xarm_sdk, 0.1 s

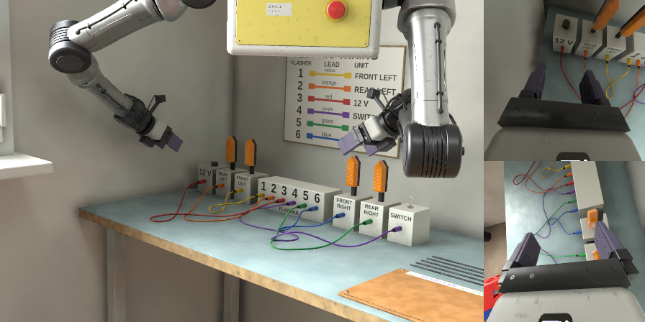R 239 -119 227, 41 68 -61, 80 -59 -12, 94. L 489 439 175, 68 -47 -56, -58 -82 -1, 60. Base. Camera -1378 -122 456, 97 18 -17, 18 -98 2
right.set_servo_cartesian([239.3, -118.7, 226.6, -169.1, -51.8, 45.1])
right.set_gripper_position(850)
left.set_servo_cartesian([489.3, 439.2, 175.0, -179.2, -55.7, -36.0])
left.set_gripper_position(539)
base.move(0.0, 0.0, 0.0)

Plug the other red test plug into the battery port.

finish()
